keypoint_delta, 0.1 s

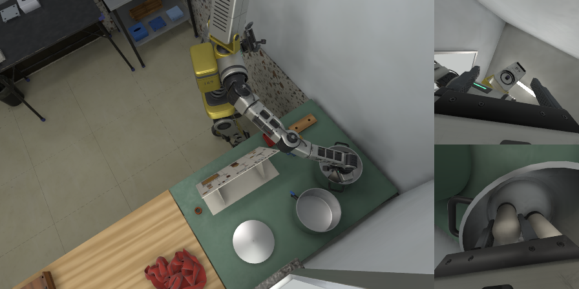R 458 1444 419, 0 100 0, -25 0 97, 47. L 78 1159 1101, 19 -88 -44, -28 -47 83, 110. Base. Camera 1525, -9 92 39, 99 10 0

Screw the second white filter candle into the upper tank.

R501501500502499485494500514 L500500500 B500500500
